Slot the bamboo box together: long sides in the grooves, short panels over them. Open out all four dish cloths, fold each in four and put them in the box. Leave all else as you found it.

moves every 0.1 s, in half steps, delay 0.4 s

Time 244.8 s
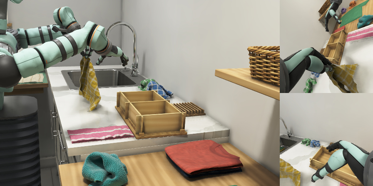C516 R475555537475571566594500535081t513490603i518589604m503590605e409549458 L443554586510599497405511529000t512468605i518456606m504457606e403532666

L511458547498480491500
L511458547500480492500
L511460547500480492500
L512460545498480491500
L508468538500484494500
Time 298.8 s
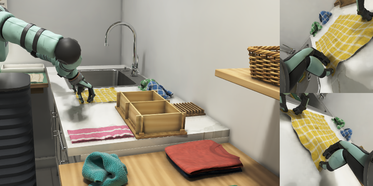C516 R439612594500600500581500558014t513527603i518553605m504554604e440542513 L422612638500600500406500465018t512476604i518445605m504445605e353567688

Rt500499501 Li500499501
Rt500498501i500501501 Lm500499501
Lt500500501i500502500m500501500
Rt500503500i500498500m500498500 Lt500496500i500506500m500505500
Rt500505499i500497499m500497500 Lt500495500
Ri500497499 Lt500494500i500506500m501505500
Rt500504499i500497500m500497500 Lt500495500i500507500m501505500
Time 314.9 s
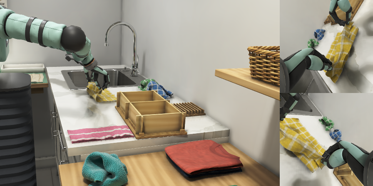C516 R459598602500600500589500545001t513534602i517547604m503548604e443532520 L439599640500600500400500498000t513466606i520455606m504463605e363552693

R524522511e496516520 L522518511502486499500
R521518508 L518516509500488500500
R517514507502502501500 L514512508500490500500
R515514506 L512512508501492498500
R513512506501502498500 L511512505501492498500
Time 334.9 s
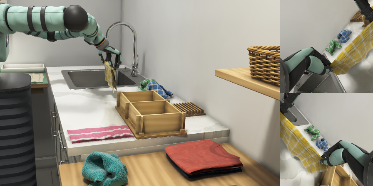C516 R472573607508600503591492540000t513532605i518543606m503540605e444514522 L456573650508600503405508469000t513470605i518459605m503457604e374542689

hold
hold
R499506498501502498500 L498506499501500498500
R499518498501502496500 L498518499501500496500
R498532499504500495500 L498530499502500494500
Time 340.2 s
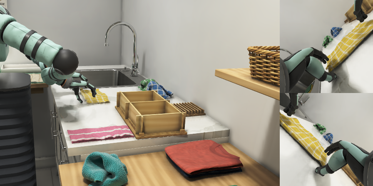C516 R440608595537592516584460536056t513502604i518571605m504571605e436552516 L424608638539591513413541471046t513493604i518435605m503435606e345571688

R508462509492478514500t500511501e524422495 L497460516495514515500
R507466511492474512500 L499464516497516516500
R507472512491472510500 L500468515498516514500t500498500
R504480516492468506500 L502474515499514510500
R503486520494466505500 L504480516500512508500
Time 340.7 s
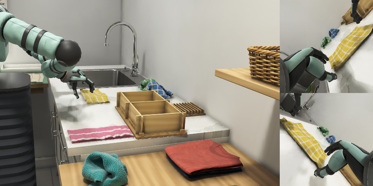C516 R439601595526595516581469550054t513504604i518571605m504571605e441539515 L421601640530595507407531479042t513489605i518435605m503435606e346563695

R504490522493466502500 L506484516500512506500
R504492522493468502500e506456516 L508482517500514506500
R504494522493468504500 L506482516500514506500
R504492522493466502500 L505484518500514506500
R504490522493466502500 L505484518500514506500
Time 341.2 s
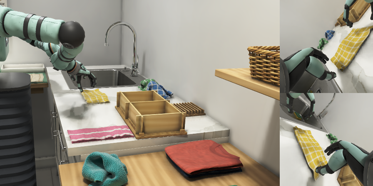C516 R441596600517598515563478574051t513507605i518571605m504571605e443525514 L422595644521598503403521491040t513488605i518435605m503435606e346550701

R502490521493466502500 L504482516500514506500
R502492521493466502500 L504482514502514507500
R504492522495466503500 L506482516500512508500
R504492522494466505500 L506482516500512508500
R502492521493468504500 L506482514500514506500
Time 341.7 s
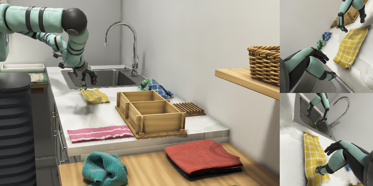C516 R442595607510599512537485592051t513507605i518571605m504571605e444514520 L424591649515599501401515505040t513488605i518435605m503435606e345539705

R502490521493468502500 L506484516500514506500
R502490521493466502500 L504482516500514506500
R502490521493466502500 L504482516500512506500
R504490522493466502500 L506482516500512506500
R504492522493468502500 L506482516502514507500
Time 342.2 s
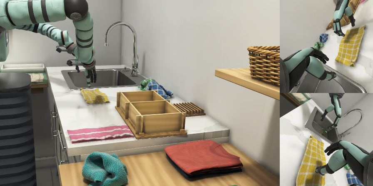C516 R444594613504600508506492600051t513507605i518571605m504571605e442502533 L426587654508600500402508518040t513488605i518435605m503435606e345531707

R503492520493468502500 L506484514502514507500e508472500
R502492515495474503500 L505486510501510504500
R499494510496482501500 L503488505499506504500
R499496504498490499500 L500490500499504502500
L499494498
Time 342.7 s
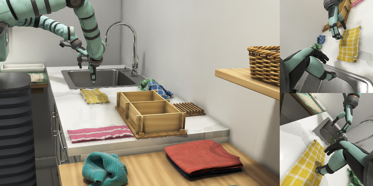C516 R445592620501600502473498596051t513507605i518571605m504571605e435494553 L428583659502600500405502531040t513488605i518435605m503435606e346523708

hold
hold
hold
hold
R497496497
R497496495 L497498495
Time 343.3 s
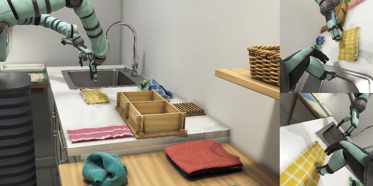C516 R445592621500600500465500594051t513507605i518571605m504571605e433494557 L428582660500600500406500534040t513488605i518435605m503435606e346521708

hold
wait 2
R499508498
R497520495
R497532495
R496542493
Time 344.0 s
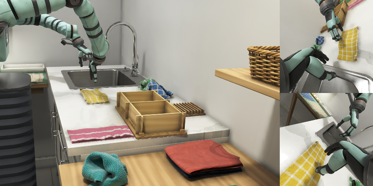C516 R445592621500600500465500594051t513507605i518571605m504571605e433494556 L428582660500600500406500534040t513488605i518435605m503435606e346521708

R496544493
R498544493
R497540495
R495536494
R497526495
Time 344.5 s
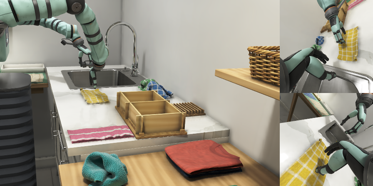C516 R445602620500600500465500594051t513507605i518571605m504571605e436502556 L428582660500600500406500534040t513488605i518435605m503435606e346521708

R499514498
R499508498
R499504498
hold
R499500498
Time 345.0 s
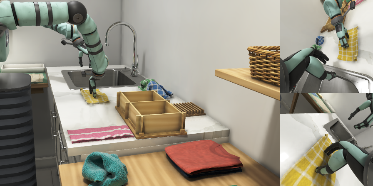C516 R444611620500600500465500594051t513507605i518571605m504571605e437510557 L428582660500600500406500534040t513488605i518435605m503435606e346521708

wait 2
Rt500504500i500494500m500495500
hold
Rm500495500
Rt500504500i500495500m500495500
Rt500504500i500495500m500495500
Rt500505500m500495500
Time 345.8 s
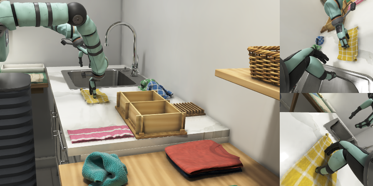C516 R444612620500600500465500594048t513508605i518568605m504568605e437511557 L428582660500600500406500534040t513488605i518435605m503435606e346521708

Ri500496500m500495500
Rt500505500i500496500m500496500
Rt500505500i500496500m500496500
Rt500506500i500496500m500496500
Ri500496500m500496500
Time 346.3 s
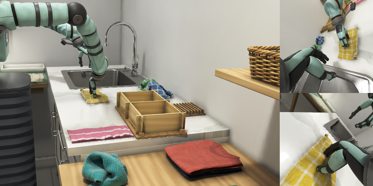C516 R445612620500600500465500594037t513512605i518561605m504561605e437511557 L428582660500600500406500534040t513488605i518435605m503435606e346521708

Rt500506499i500496500m500496500
Rt500506499i500496500m500496500
Rt500506500i500496500m500496500
Ri500496500m500496500
Rt500504500i500496500m500496500
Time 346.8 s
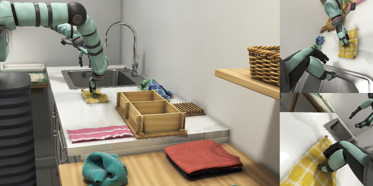C516 R445611620500600500465500594027t512516605i518556605m504555605e437511557 L428582660500600500406500534040t513488605i518435605m503435606e346521708

Rt500506500i500495500m500495500
Ri500495500m500495500
Rt500506500i500495500m500495500
Rt501506500i500495500m500495500
Rt501507500i500494500m500495500
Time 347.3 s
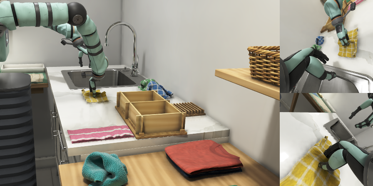C516 R444611620500600500465500594015t512522605i518550605m504549605e437511557 L428582660500600500406500534040t513488605i518435605m503435606e346521708

Rt501507500i500494499m500495500
Rt500505499i500494498m500494499
Rt501508498i499497499m500497499
Rt501513496i499494498m500496498
Rt502516495i498493497m500495497
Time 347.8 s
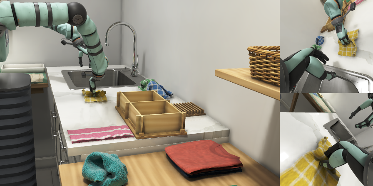C516 R445611620500600500465500594004t512527606i518544606m504543606e437511557 L428582660500600500406500534040t513488605i518435605m503435606e346521708

hold
hold
R499502496
hold
R499500496
R499496496
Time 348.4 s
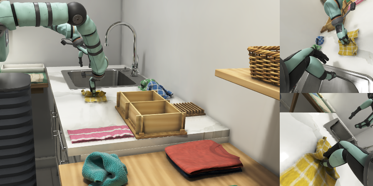C516 R444611620500600500465500594001t512528605i517542605m503542606e437511557 L428582660500600500406500534040t513488605i518435605m503435606e346521708

R499492498
R499486498
R499476498
R497470497
R497464497
R499456498
R499452498
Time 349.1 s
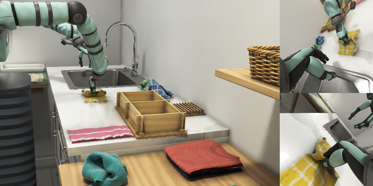C516 R445610620500600500465500594001t512529605i517542605m503542606e437508556 L428582660500600500406500534040t513488605i518435605m503435606e346521708

R499452498
R499452496
R499452496
R501452496500502500500
R502454494500506500500
